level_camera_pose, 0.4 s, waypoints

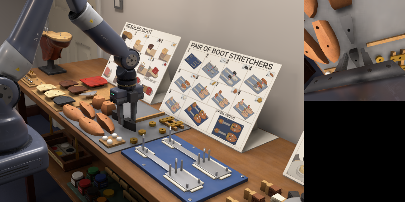R -78 549 1239, 0 100 0, 79 0 61, 41. Base. Camera 577, 1 36 93, 100 -2 0
R480637560500600500579500561041 B500500500

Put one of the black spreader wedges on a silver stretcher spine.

R480638560500600500579500561001
